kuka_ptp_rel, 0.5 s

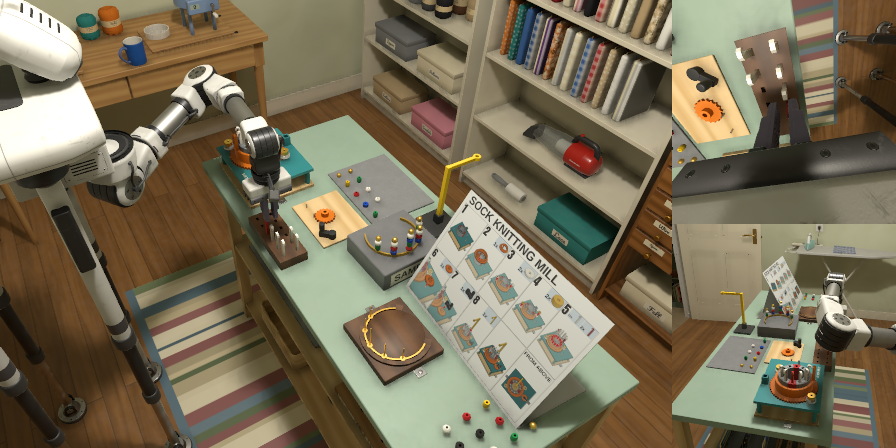R joints -35 103 76 127 71 93 -5, 554 -188 123, 0 0 -100, -100 -2 0, 12. Torso joints 548. Base. Camera 179 -1167 1083, 36 62 -69, 86 -50 0

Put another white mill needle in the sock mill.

PTP_REL {A1 0.69, A2 -0.67, A3 1.92, A4 0.52, A5 1.68, A6 -1.03, A7 -0.39}
